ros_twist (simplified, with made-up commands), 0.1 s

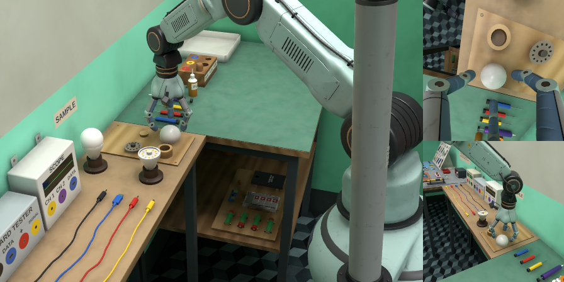R 595 -121 62, 0 0 -100, 100 9 0, 73, tips 0 -45 147, 39 22 147, -38 22 147. Camera -241 869 828, 48 -69 -54, -82 -57 0

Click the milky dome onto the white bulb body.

twist: {linear: {x: 0.000, y: -0.001, z: -0.077}, angular: {x: 0.00, y: 0.00, z: 0.00}}
gripper: {position: 0.073}
thumb: {thumb_x: 0.000, thumb_y: 0.000, thumb_z: 0.000}
index: {index_x: 0.000, index_y: 0.000, index_z: 0.000}
middle: {middle_x: 0.000, middle_y: 0.000, middle_z: 0.000}
